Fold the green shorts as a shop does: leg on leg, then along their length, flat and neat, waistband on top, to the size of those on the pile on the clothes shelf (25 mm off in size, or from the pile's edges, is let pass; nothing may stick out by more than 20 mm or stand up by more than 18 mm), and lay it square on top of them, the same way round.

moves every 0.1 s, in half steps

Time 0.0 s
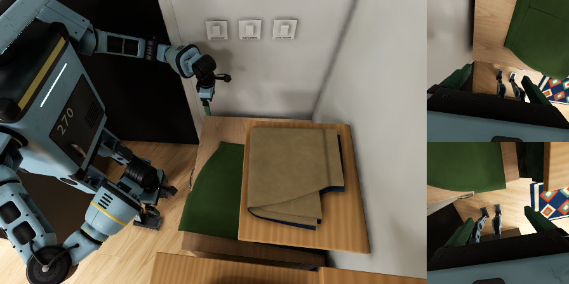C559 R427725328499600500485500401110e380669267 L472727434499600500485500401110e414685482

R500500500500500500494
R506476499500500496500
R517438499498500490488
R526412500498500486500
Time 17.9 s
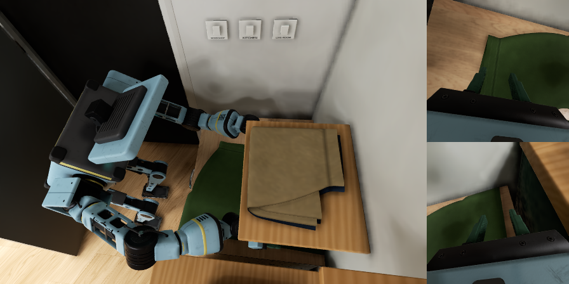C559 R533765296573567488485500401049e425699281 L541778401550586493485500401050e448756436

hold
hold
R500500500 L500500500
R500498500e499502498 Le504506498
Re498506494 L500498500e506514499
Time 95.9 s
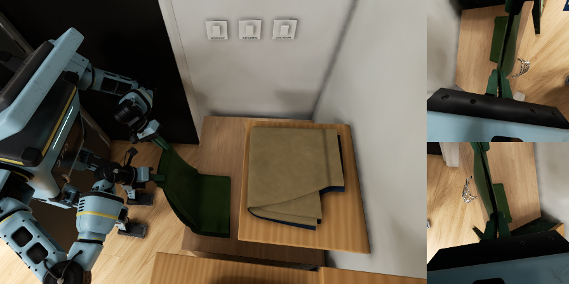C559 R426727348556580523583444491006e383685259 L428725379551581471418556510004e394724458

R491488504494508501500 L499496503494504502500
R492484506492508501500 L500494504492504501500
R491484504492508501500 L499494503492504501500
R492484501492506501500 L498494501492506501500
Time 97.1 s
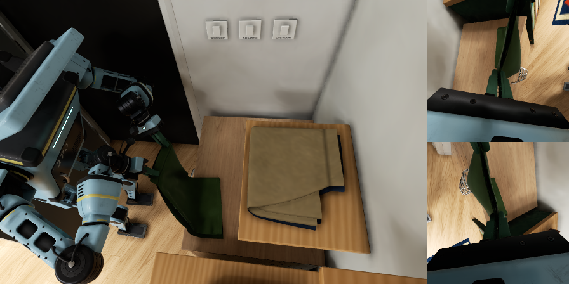C559 R422721349557582508582444489006e391680268 L428723380547577457417555510004e390725465

hold
hold
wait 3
R512482497502498499500 L510480498501498497500
R524464496503496497500 L520460496505496496500
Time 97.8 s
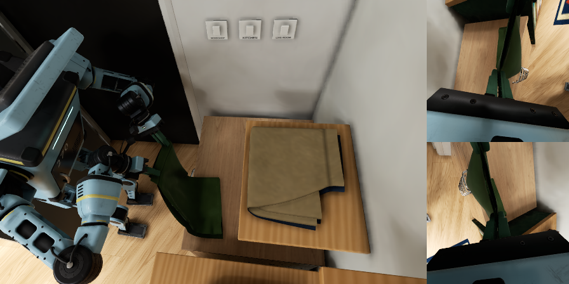C559 R424719349557582509582444490006e391680267 L430720380548577458418557510004e391724464

R530456494504494494500 L524452496506494493500
R530458494505494491500 L524452496505494491500
R529458496504494489500 L523452497504494489500
R529456496504494489500 L523452497504494489500
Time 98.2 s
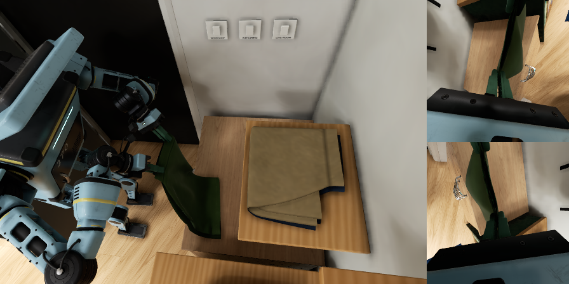C559 R431710348562578514579439491006e389676264 L435709379555575464422561508004e399718459

R529458496506494489500 L523454497505494491500e537456489
R531458496506494489500 L524454496505496491500e541442500
R533458495504496489500e493480488 L526454495504496489500e538438503
R533458495505496491500e493480490 L529454496504494489500e533442501
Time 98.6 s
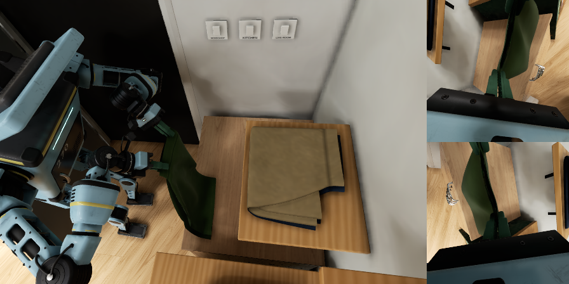C559 R437702347566573519575434492006e387672261 L440701378561573468425566508004e407707457

R533458495503496492500e495482493 L529454496503496492500e526452495
R532458493e500482500 L531458496500500496500
R532458493499500494500e503480501 L533460495498500494500
R533460495 L534460494499500494500
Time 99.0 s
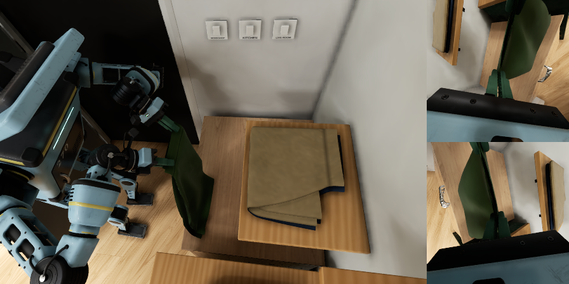C559 R444693346569569521572431492006e387668261 L447691377565570469428569507004e412699456

R536464493500500496500 L536464493500500496500
R540462492499500494500 L540464492499500494500
R542468491499500494500 L543470493
R543470493499500494500 L543472493498500494500
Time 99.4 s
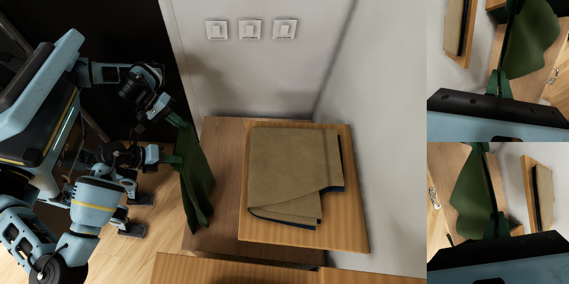C559 R454685344572567521569428492006e388665262 L456683375567568469431572508004e415694453

R544474492 L544474492498500494500
R546476491500500496500 L547476493499500494500
R546480491500500496500 L547480493
R546484491 L547484493
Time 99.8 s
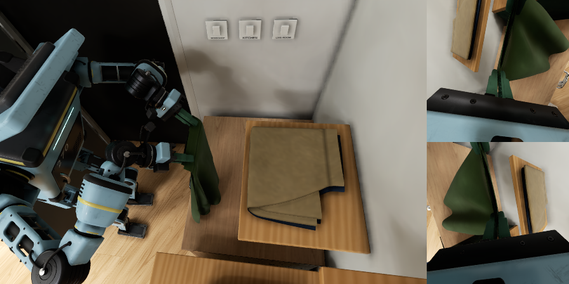C559 R463681342573565521568427493006e390664264 L465679373569566469433574507004e416690451

R548486490 L549486492
R550488489e508488514 L549488492
R550490489 L549492492
R549492492 L550494494
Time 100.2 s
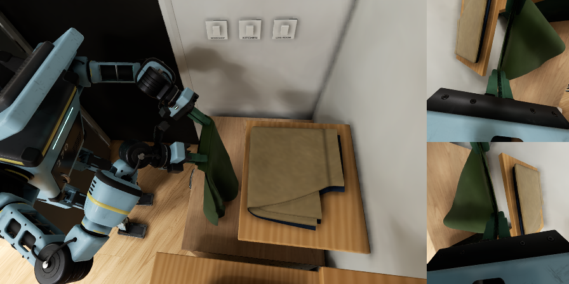C559 R475678340573565521568427493006e392662268 L478676371569566469433574507004e417686448

R549498492 L551498493
R546496491 L547498493
R527498493 L529498496
R507498497
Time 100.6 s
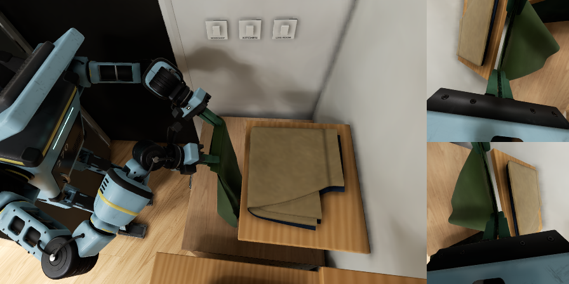C559 R483678339573565521568427493006e394662271 L486676370569565469433574507004e418683444

hold
hold
hold
hold
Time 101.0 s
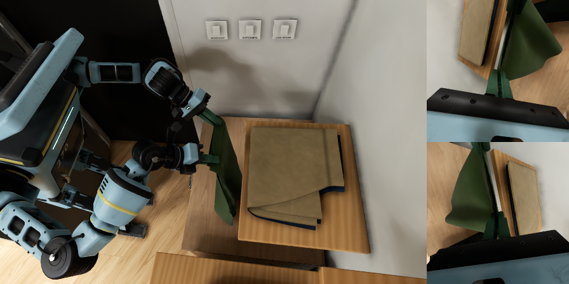C559 R483678339573565521567426493006e394662271 L486676370569565469433574507004e418683444

hold
hold
hold
hold
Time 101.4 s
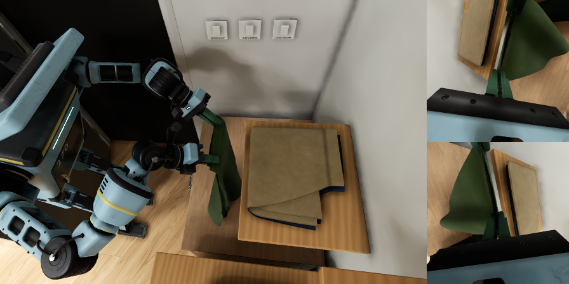C559 R483678339573565521567426493006e394662271 L485676370569565469433574507004e418683444

hold
hold
hold
hold
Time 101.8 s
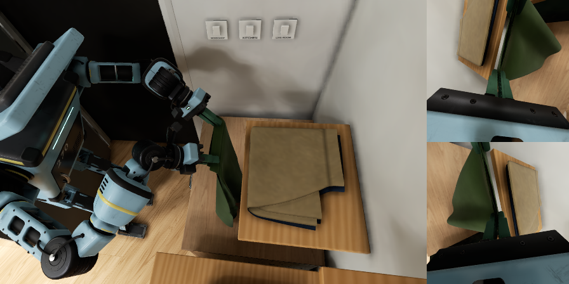C559 R483678339573565521567426493006e394662271 L485676370569565469433574507004e418683444

hold
hold
hold
hold
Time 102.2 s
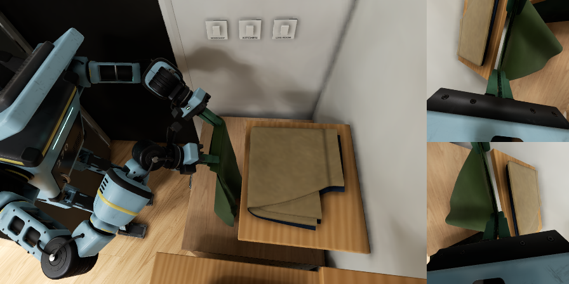C559 R483678339573565521567426493006e394662271 L485676370569565469433574507004e418683444

hold
hold
hold
hold
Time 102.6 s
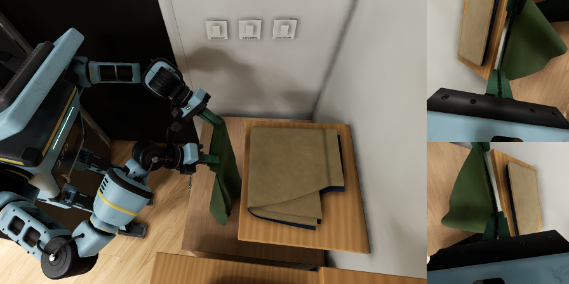C559 R483678339573565521567426493006e394662271 L485676370569565469433574507004e418683444

hold
hold
hold
hold
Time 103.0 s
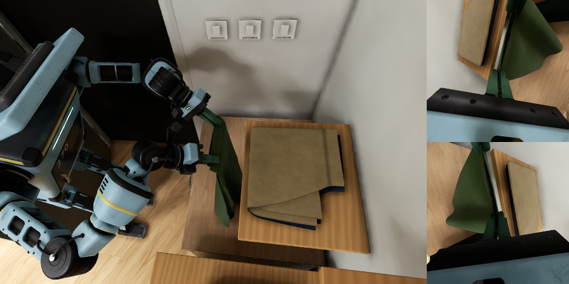C559 R483678339573565521567426493006e394662271 L485676370569565469433574507004e418683444

hold
hold
hold
hold
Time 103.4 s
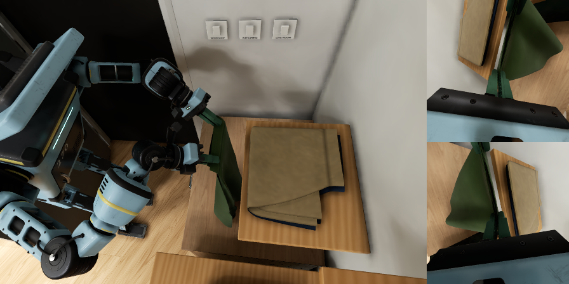C559 R483678339573565521567426493006e394662271 L485676370569565469433574507004e418683444

hold
hold
hold
hold
